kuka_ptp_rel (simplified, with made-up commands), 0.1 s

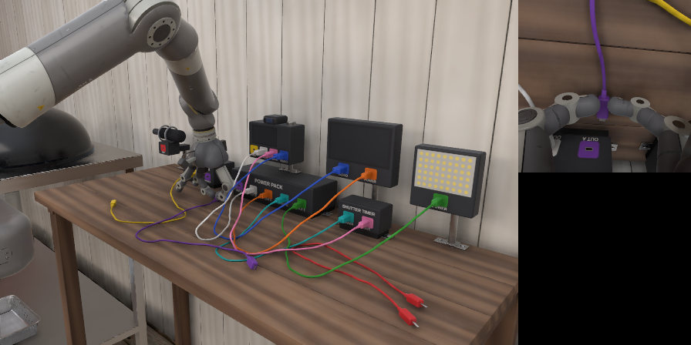R joints 24 54 51 91 -72 60 -61, 699 111 14, 17 1 -98, -3 100 0, 8, tips 0 -18 158, 30 126 156, 0 14 159, -30 122 160. Torso joints 722. Base. Camera -51 -783 392, 70 67 -25, 69 -72 0

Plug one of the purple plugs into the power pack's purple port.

GRIP(11.4)
SET_thumb({thumb_x 0.0, thumb_y -1.5, thumb_z -0.5})
SET_middle({middle_x 0.0, middle_y 2.1, middle_z 0.1})
